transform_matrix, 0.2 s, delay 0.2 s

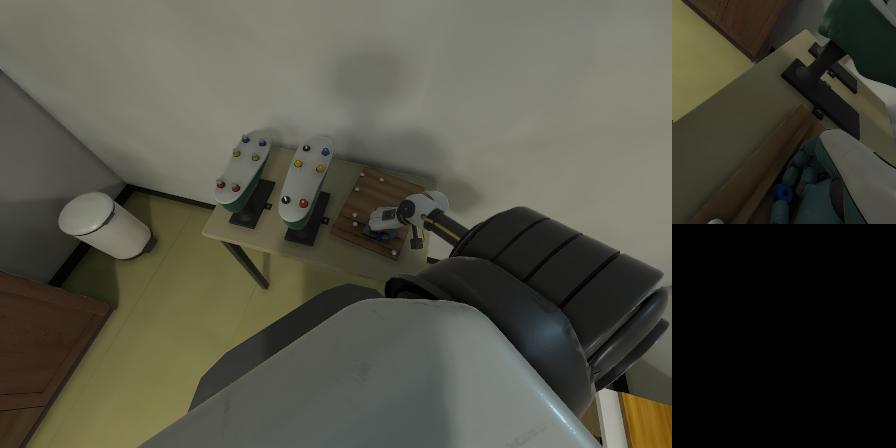R 291 -357 9, 0 0 -100, 71 70 0, 7, tips 17 30 107, 18 61 108, 6 43 74, -10 41 66, -22 40 59. Base. Head -33 61. Camera 45 -41 785, 40 -26 -88, -54 -84 0
matrix: -0.702 0.712 -0.002 0.291 0.712 0.702 0.000 -0.357 0.001 -0.001 -1.000 0.009; gripper: 0.007; thumb: 0.017 0.030 0.107; index: 0.018 0.061 0.108; middle: 0.006 0.043 0.074; ring: -0.010 0.041 0.066; little: -0.022 0.040 0.059
base: 0.000 0.000 0.000
head: -0.576 1.067

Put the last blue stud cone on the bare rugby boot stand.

matrix: -0.702 0.712 -0.002 0.290 0.712 0.702 0.000 -0.358 0.002 -0.002 -1.000 0.008; gripper: 0.000; thumb: 0.018 0.037 0.103; index: 0.019 0.054 0.105; middle: 0.006 0.043 0.069; ring: -0.010 0.041 0.061; little: -0.021 0.040 0.056
